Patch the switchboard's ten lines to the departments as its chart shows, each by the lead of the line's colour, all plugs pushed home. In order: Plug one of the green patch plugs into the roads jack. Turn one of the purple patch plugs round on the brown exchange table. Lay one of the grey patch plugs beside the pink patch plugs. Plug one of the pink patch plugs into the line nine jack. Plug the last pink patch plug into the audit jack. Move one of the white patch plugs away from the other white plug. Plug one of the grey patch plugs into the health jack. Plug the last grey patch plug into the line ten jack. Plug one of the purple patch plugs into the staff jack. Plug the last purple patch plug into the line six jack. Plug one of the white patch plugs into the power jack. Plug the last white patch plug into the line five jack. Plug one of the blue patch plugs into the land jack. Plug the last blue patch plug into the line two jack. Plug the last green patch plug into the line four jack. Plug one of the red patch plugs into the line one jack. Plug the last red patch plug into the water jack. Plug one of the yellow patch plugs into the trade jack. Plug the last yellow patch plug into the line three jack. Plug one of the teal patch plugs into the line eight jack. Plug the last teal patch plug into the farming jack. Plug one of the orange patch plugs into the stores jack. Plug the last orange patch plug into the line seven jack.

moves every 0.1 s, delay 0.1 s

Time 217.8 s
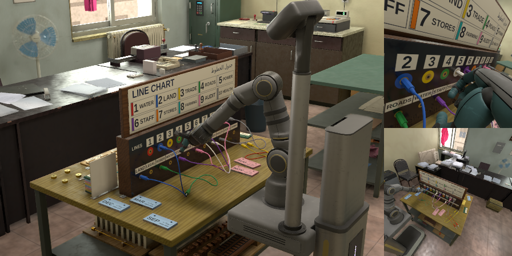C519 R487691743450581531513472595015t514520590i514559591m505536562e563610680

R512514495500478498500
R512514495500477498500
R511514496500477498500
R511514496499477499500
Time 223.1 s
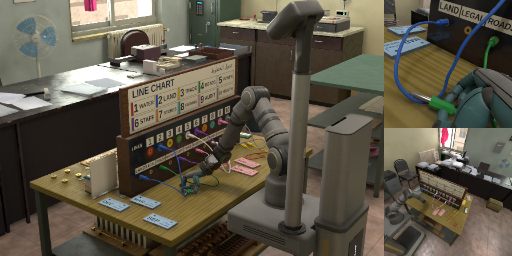C519 R490737734477586455411500545004t514524590i516545591m505536560e555632717

R502497503i506476478m500500497
R505494505t504528481
R507491508500501500500t505528480i507475477m500500497
R511486510501504501500t505529479i507474476
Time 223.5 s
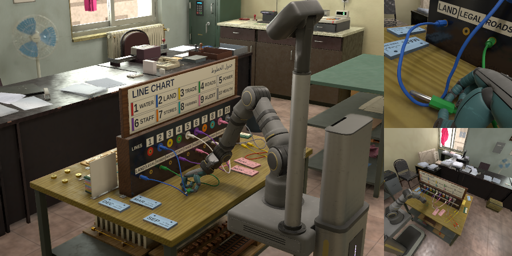C519 R492735735477586455411500545003t514526591i516546592m505536557e556631716

R514481512502507502500
R517476512503510504500t505529478i507473475m500500498
R518473511504514505500
R518471509504517507500
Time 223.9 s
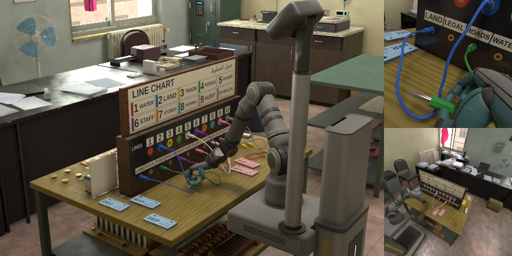C519 R497728740468586461417494555003t513526591i516546592m505536555e561625712

R517470508505519507500i507473474m500501498
R516471508505520507500
R514472508505521506500
R511474509504521505500
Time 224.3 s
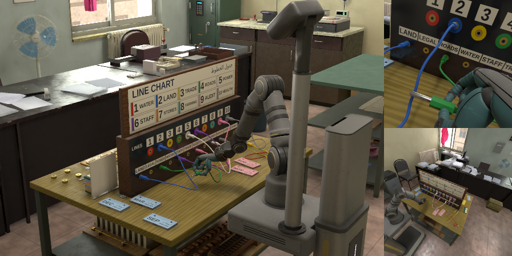C519 R502717743453585476433484573003t513526591i516546592m505537553e567617703

R508475510504522504500
R506477510504522503500
R505477510504522503500
R504478511503522503500
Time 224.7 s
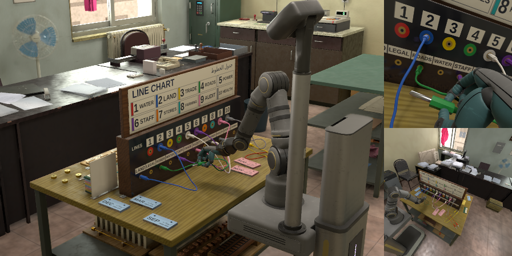C519 R505708747445583494456477587003t513526591i516546592m505537553e568612692

R503479512503523503500
R502483513502523502500
R500485514500523501500
R499488516498523501500
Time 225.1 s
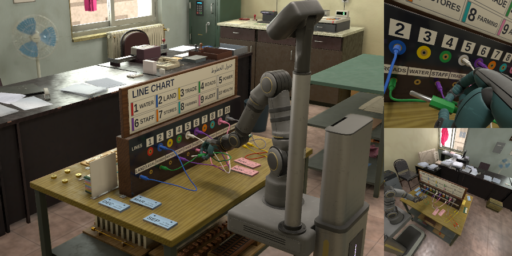C519 R505702752444582512482474595003t513526591i516546592m505537553e568610685

R498490516497523501500
R498492517497523501500
R497493517496523500500
R497493517496523500500
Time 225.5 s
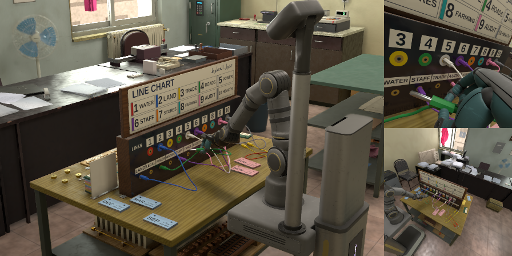C519 R505698758448582524509478597003t513526591i516546592m505537553e566610684

R496494517495523500500
R496495517494522500500
R495496517492521499500
R493498516491521498500
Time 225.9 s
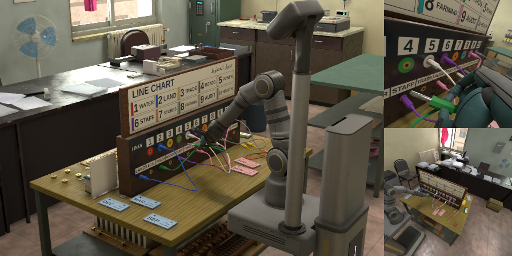C519 R503696764456584531535484592003t513526591i516546592m505537553e562611686

R492499515489520498500
R489501514488518498500
R488501515489516498500
R486502515490513498500
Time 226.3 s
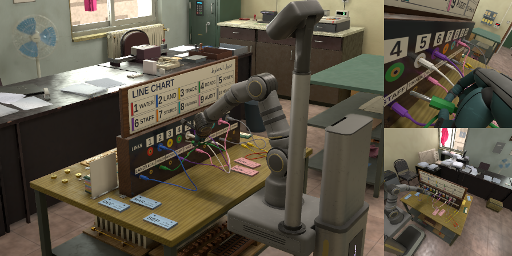C519 R500697770465589529555495583003t513526591i516546592m505537553e556615692

R486502514493509499500
R488502512495506500500
R491501510
R494501507
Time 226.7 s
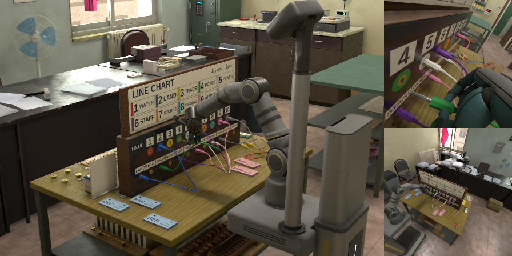C519 R495697774469592525563500578003t513526591i516546592m505537553e551619698

hold
R499500501
hold
hold
R499499501500504500500
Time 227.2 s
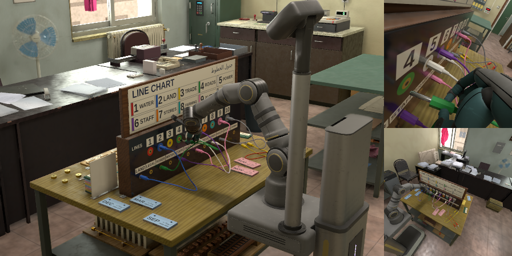C519 R494698774468591525563500578003t513526591i516546592m505537553e550620699

R498499502501509500500
R498500503501512500500
R498501503501512499500
R499500502501509499500
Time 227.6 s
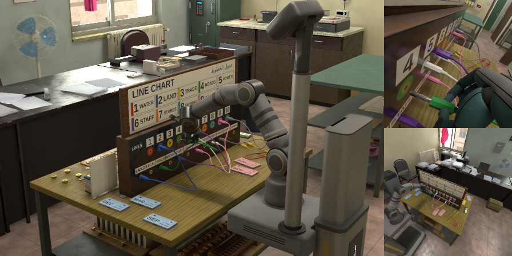C519 R494698775472591530572499570003t513526591i516546592m505537553e547622700

hold
hold
R500500500
hold
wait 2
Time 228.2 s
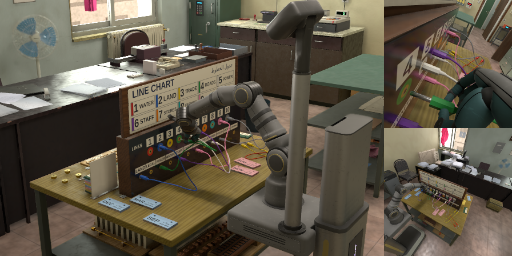C519 R494698776474591531574498567003t513526591i516546592m505537553e546623700

R499500501
R498500502499499501500
R497500503
R496499504
R494499505
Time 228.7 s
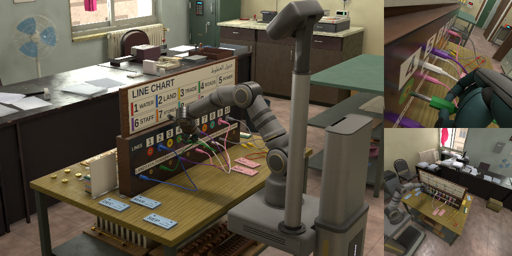C519 R493698776473591530574500567003t513526591i516546592m505537553e546624701

R492499505
R492500505
R493500505501499501500
R493500506502498502500
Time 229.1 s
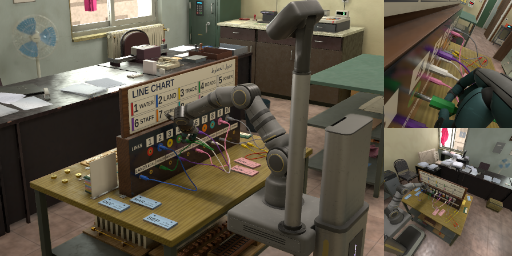C519 R490698778473591530574500567003t513527591i516546592m505537553e544626702

R492500506
R490500507501498502500
R489500507501497502500
R489499507502497502500
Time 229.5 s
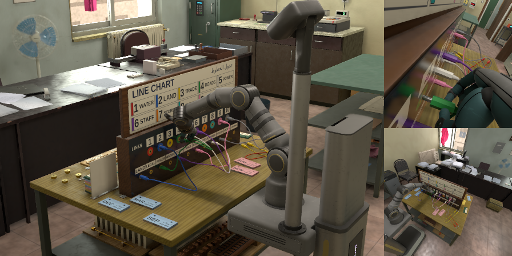C519 R488698780471590531573500569002t512527591i515547593m505537553e543627703

R488500508502497502500
R487501508502497502500
R487501508
hold
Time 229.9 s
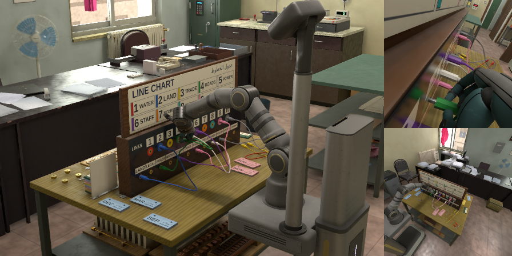C519 R487698781468589533571500570001t508529589i515548593m505537553e543628704

R490500507500498501500t511525482i508471473
R491500506
hold
hold
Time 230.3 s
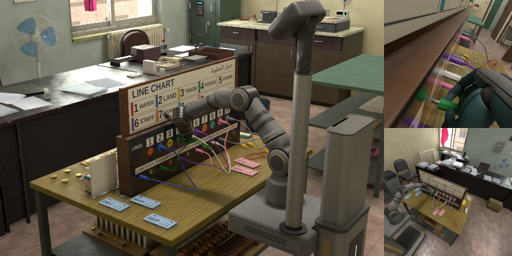C519 R486697781467588533571501571000t506530588i515548593m505537553e543628704

R490501506
R489501507
hold
hold
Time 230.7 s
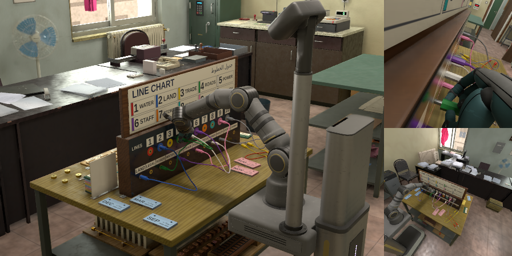C519 R485698782467588533571500571000t506530588i515548593m505537553e542629704

hold
R494500503t510520489i506475482
R497500501t504507497i502490495
Rt500499500i500499500
R497501501i500501500
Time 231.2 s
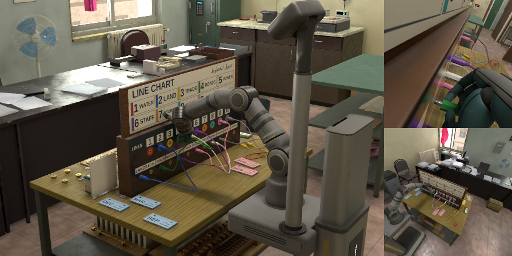C519 R485697782466588533570501571002t505529589i515549594m505537553e543628704

R498501501t500498499i500501499
R500501499500499500500t500497500i500501499
R504500497501496501500t501494500i499505498m500500501
R508500494503493503500t505491502i499508498m500499505
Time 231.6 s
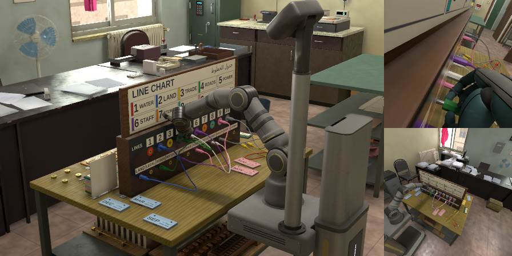C519 R485698782465588532569501572007t505526588i515552593m505537553e543627703

R512499493504491504500t507495502i500508498m500500506
R512499493504492504500t507499502i500503499m500499507
R508500495502495503500m500500505
Ri500498500m500500504
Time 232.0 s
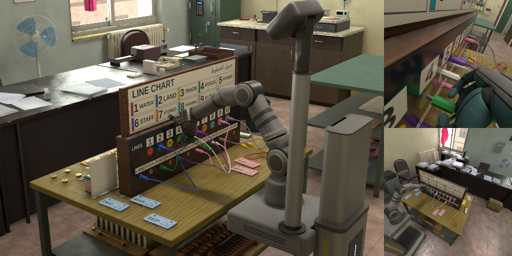C519 R488697779458585533562500579014t513521590i514559591m505536560e548622700

hold
Rt501500500
hold
Rt501501500i500498500
Rt501504500i500495500
hold
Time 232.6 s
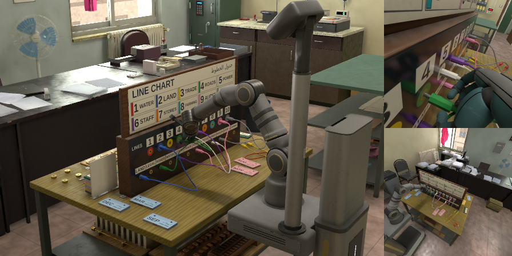C519 R488698779458585532561501579011t514523590i514556591m505537562e548622699

Rt501504500i501495500
Ri500495500
Rt500502500i500495500
Rt500502500i500501500
Rt500503498i501495497
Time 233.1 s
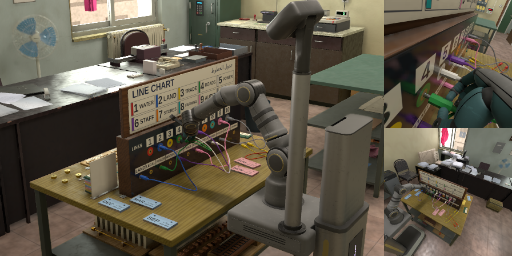C519 R488697779458585532561501579005t515527591i515551592m505537562e548622699

Rt501514492i503485490m500500498
Rt503522484i506477482m500500497
Rt503523484i505478482
R498499501t503522485i505478483m500500497
R497499502m500500497
R494500504
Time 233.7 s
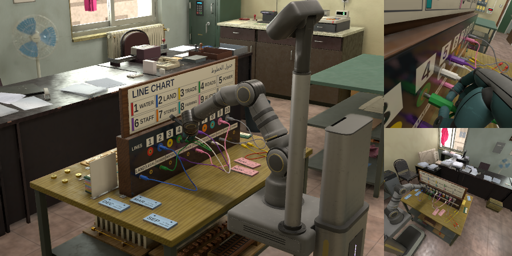C519 R488697779458585532561501579003t515528590i515550591m506537559e548622700

R492500506500499500500t504524482i506476480m500500497
R489500507t504523483
R488500508m500500498
R487500508m500500498
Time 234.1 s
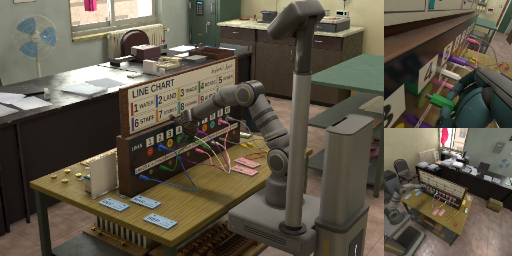C519 R487697780458585532561500579002t513529589i515550591m506537555e547623701

R489500507
hold
R493500504m500501499
hold
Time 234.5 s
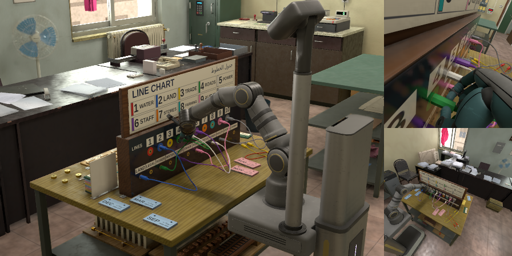C519 R485698781458585532561500579002t513529589i515550591m506537553e546624702

hold
R496500502t503513493i503486492
R499500500t501500500i500499500m500499500
R500499499t500499500i500501500
R501499498t500498500i500501500
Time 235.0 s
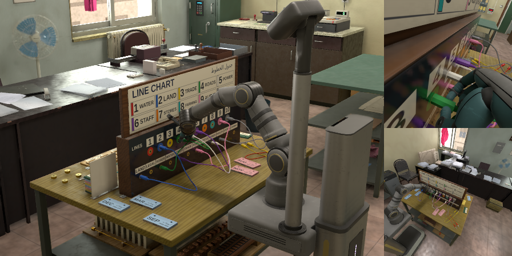C519 R485697781457585532561500579004t513528589i515552592m506537553e547623701

R503497497t500498500i500501500
R507494495t500497500i500502500
R512490491500502500500t500493501i499506499m500500504
R518487488500505500500t501494501i499506499m500500505
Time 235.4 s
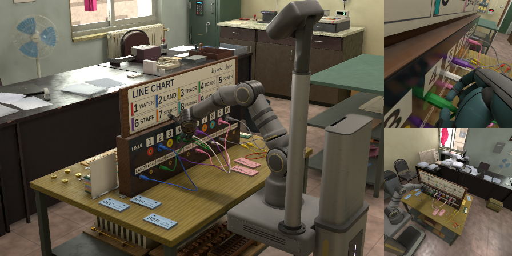C519 R487696779458585532561501579008t513525589i515555592m506537554e548621699

R524486484499510499500i499504500m500500507
R529485481499513499500i500501500
R533487479499517499500m500500504
R535488478499520499500
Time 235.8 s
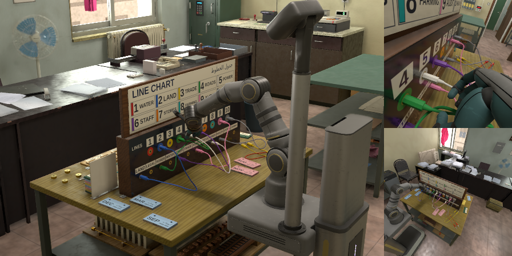C519 R497691773463585537572501570014t514521590i514558591m506537561e553616694

R537489478499523498500
R536489478498523498500
R533490479498521498500
R529492482499518499500
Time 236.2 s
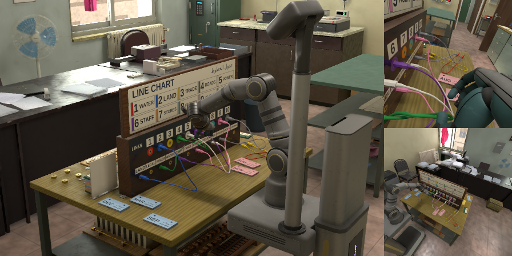C519 R510687765475586544588500548014t514521590i514558591m506537562e557613689

R522494487499514499500
R515496492499510499500
R508498496
hold
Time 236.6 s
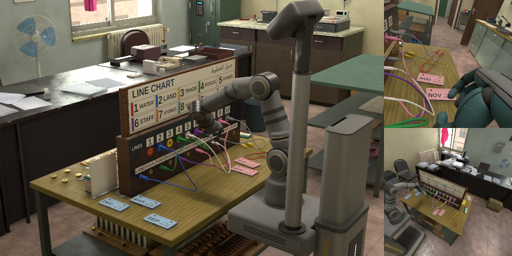C519 R517685761482587547594500535014t514521590i514558591m506537562e559612687

hold
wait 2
B500495500
B499487500
B499477500
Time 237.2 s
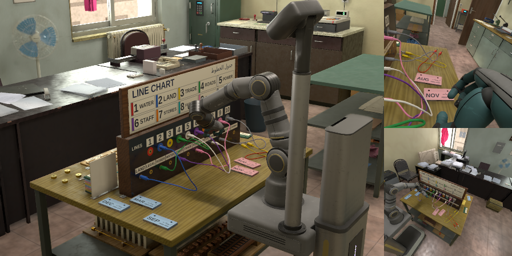C519 R517685761483587547594500535014t514521590i514558591m506537562e560612688

B498467500
B498458500
B497450500
B497443500
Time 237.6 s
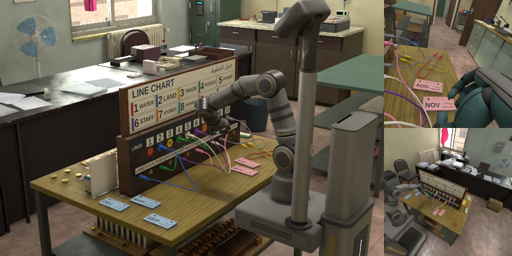C519 R527685772483587547594500535014t514521590i514558591m506537562e571612700

B496437500
B496433500
B496430500
B496428500
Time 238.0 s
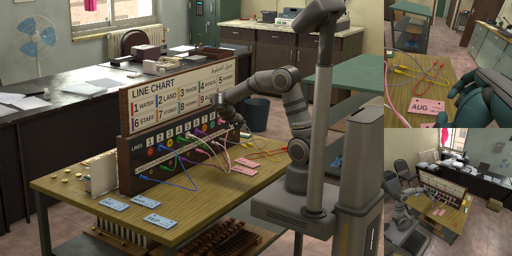C519 R545685792483587547594500535014t514521590i514558591m506537562e589612721

B496426500
B496427500
B496429500
B496433500
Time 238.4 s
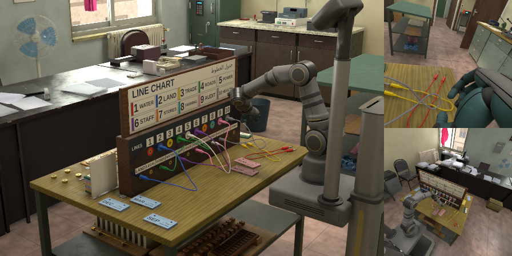C519 R564685815483587546594500535014t514521590i514558591m506537562e609612743

B496438500
B496444500
B497451500
B498459500
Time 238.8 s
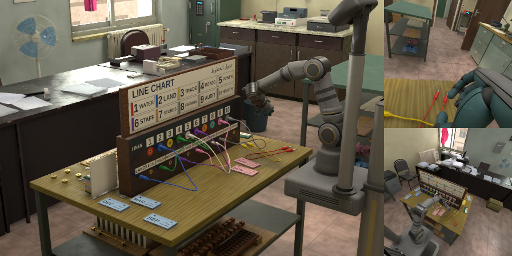C519 R581685833483587546594500535014t514521590i514558591m506537562e624612761

B498468500
B499478500
B499487500
hold
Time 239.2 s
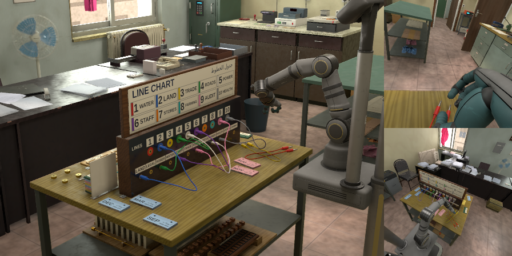C519 R589685843483587546594500535014t514521590i514558591m506537562e631612769

hold
hold
hold
hold
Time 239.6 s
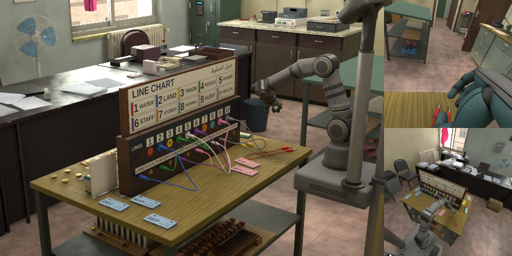C519 R589685843483587547594500535014t514521590i514558591m506537562e631612769

R501502501500502500500i500501500
R503504500500504500500
R505508500500508500500
R508511500500512500500
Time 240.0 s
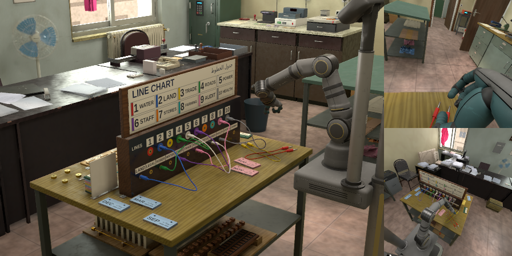C519 R590686843485587547595500531015t514521590i514559591m506537562e630613769

R510516500500516500500
R512518500500519500500
R513521499500521500500
R513521499500522500500
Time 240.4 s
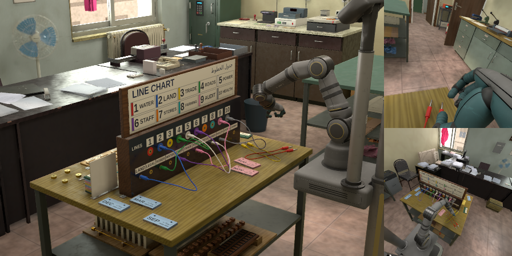C519 R595692842495587550600500509015t514521590i514559591m506537562e626616774

R514522500500522500500
R514521500500522500500
R514521500500522500500
R514521500500522500500
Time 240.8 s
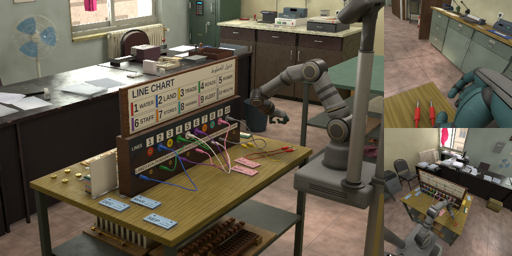C519 R600700842509587549598500482015t514521590i514559591m506537562e621620780

R514522501500522500500
R514522501500522500500
R513524501500522500500
R513526502499522500500
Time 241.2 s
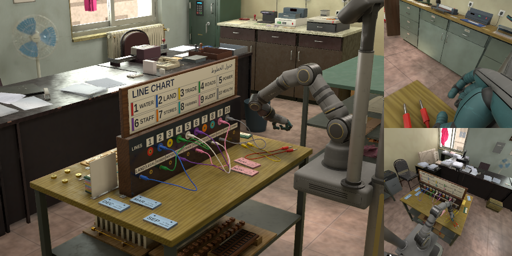C519 R605708842522586545590500456015t514521590i514559591m506537562e617626786

R511529504499521501500
R509532505499520501500
R508535506499519501500e498528525
R508536506499518501500e504530529
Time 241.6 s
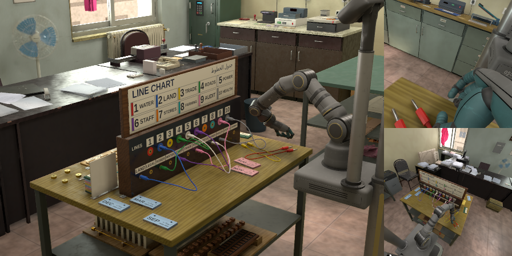C519 R609720843532587537575500434015t514521590i514559591m506537562e615636794

R507532506499515501500e508528527
R505527505499513501500e509525522
R503520504499509501500e509520517
R503514503500507501500
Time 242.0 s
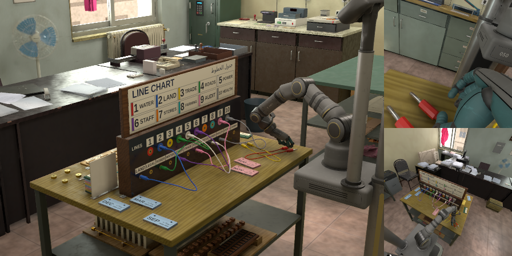C519 R611730845538588530563499422015t514521590i514559591m506537562e618645803

hold
hold
R500500500
hold
hold
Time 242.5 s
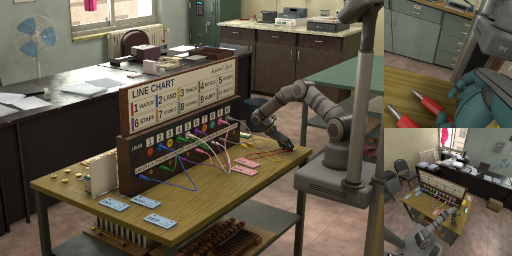C519 R612732845538588529560500420015t514521590i514559591m506537562e618647804

R505503501
R509507503
R511510502
R509511501
R505509499
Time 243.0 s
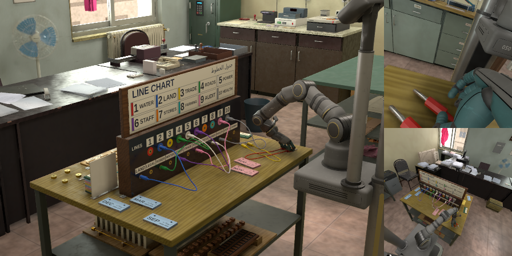C519 R615735846538588529560500420015t514521590i514559591m506537562e619648805

R503507499
hold
R501502499
hold
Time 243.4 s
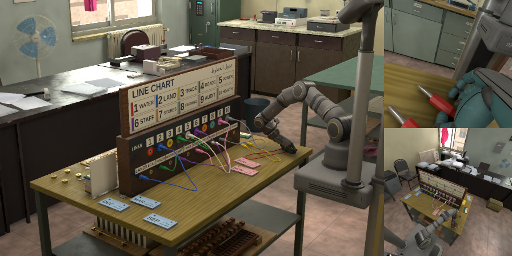C519 R616737846538588529560500420015t514521590i514559591m506537562e619648805

R500500500
hold
Rt501502500i500497500
Rt501504500i501495500
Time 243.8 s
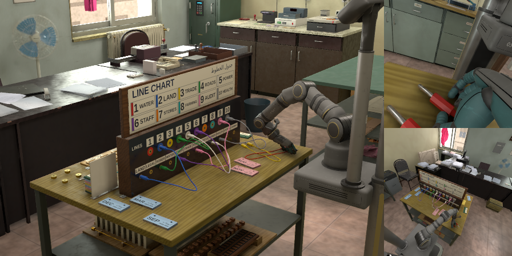C519 R616737846538588529561500420015t514521590i514559591m506537562e619648805

hold
Ri500495500
Rt500502500i500495500
Ri500495500
